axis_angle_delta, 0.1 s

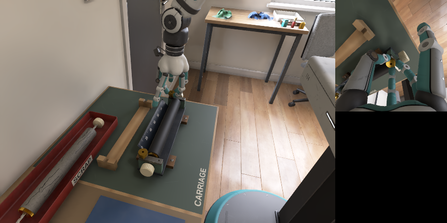R 542 -119 81, 0 0 -100, -100 2 0, 18, tips 0 -16 145, 89 -29 145, 12 12 145, -8 16 146, -96 -31 142. Base. Camera 398 515 495, 19 -77 -61, -96 -27 4

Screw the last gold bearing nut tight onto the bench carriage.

position: 0.0 0.1 0.2; rotation: 0.15 0.10 -0.98 0.1; gripper: 0.3; thumb: 0.1 2.3 -1.6; index: 0.0 0.0 0.0; middle: -2.2 -1.3 -1.6; ring: 0.9 -2.4 -1.6; little: 0.0 0.0 0.0
base: 0.0 0.0 0.0
